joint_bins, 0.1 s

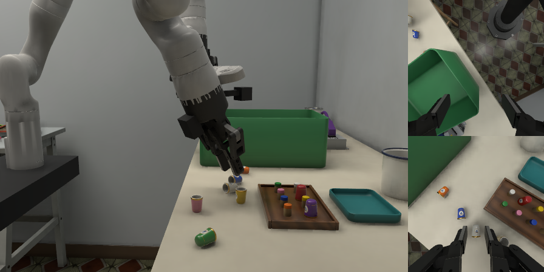R joints 13 45 -18 83 16 28 -1, 663 -36 63, 36 25 -90, 58 -82 0, 32. L joints 3 31 -3 80 -3 68 119, 572 264 167, 2 -8 -100, -83 55 -6, 85. Camera 654 -689 232, -6 98 -19, 100 6 0

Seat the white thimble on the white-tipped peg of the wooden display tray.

128 128 128 128 128 128 129 95 128 128 128 128 128 128 128 255
